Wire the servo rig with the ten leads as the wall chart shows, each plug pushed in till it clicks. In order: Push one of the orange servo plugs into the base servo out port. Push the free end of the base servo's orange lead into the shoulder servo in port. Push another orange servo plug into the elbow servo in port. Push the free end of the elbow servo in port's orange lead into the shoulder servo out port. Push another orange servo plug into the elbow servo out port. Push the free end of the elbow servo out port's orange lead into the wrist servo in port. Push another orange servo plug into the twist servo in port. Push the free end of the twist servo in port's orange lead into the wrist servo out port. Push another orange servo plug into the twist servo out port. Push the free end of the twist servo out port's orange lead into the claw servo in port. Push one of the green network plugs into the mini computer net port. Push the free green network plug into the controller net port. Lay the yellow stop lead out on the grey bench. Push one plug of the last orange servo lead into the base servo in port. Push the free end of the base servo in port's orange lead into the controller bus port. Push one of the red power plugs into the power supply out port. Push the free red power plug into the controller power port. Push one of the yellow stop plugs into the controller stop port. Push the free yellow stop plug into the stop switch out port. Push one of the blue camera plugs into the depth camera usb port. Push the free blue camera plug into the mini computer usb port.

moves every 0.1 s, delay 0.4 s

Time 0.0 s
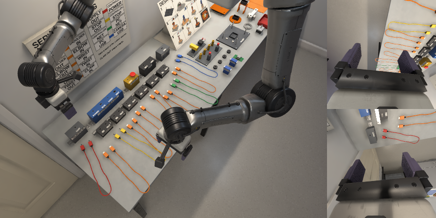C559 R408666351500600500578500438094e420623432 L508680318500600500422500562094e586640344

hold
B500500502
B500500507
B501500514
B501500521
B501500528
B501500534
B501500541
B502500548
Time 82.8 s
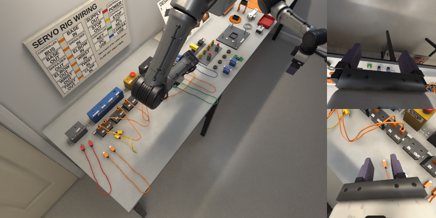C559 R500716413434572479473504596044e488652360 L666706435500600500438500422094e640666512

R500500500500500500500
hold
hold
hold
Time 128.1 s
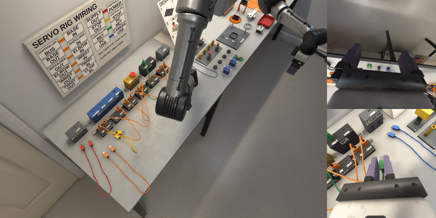C559 R520719445478558578595494532015e507649344 L667706435500600500438500422094e640666512

R446489482487493492500
R445494481487493492500
R446497481487493492500
R445499481487493491500
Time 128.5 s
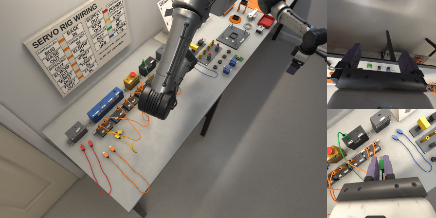C559 R513701443479573564590490541015e492640343 L667706435500600500438500422094e640666512

R445500480487493491500
R445502480487493492500e482474502
R446504480487493492500e486481503
R447506480487493492500e488487505
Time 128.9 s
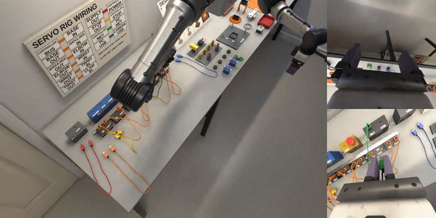C559 R490698436482586548585489552015e475625343 L666706435500600500438500422094e640666512

R446507480487493492500
R447510480487493491500
R448514480487493491500
R454521482487493492500
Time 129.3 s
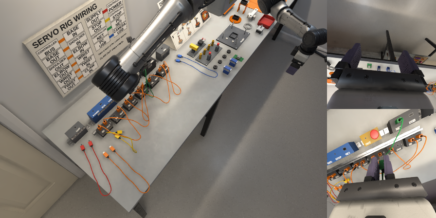C559 R467699428490595529578490562015e466614344 L666706435500600500438500422094e640666512

R464529486487493492500
R479531491488494493500
R491525496489495494500e498525521
R499516498492497496500
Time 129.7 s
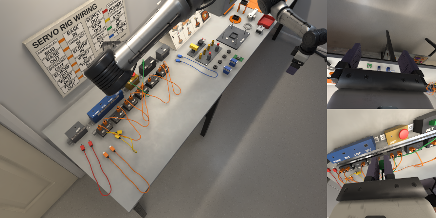C559 R445703420500599510570493571015e462613348 L666706435500600500438500422094e640666512

R501507500
hold
hold
hold
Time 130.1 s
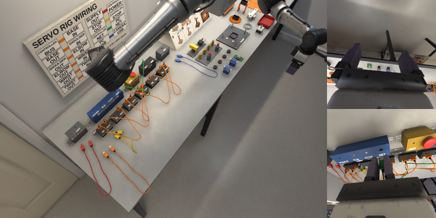C559 R434714415510599494563498578015e459622357 L666706435500600500438500422094e640666512

hold
hold
hold
R499505501496499495500
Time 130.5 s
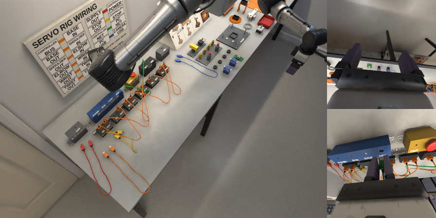C559 R434716415512599491562500578015e459624359 L666706435500600500438500422094e640666512

R498510501492499490500
R497513503490500487500
R497512503490500487500
R498509502493500492500
R499507501
R501507498
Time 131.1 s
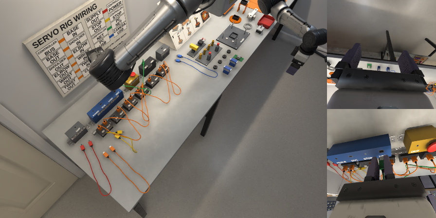C559 R434718416518597486561500579015e458627363 L666706435500600500438500422094e640666512

R501507499
R500507500
R500508501
R500509500
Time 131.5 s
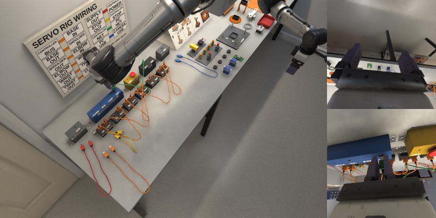C559 R433722416530592476561501579015e457632372 L666706435500600500438500422094e640666512

R500509501
R500508501501500501500
hold
hold
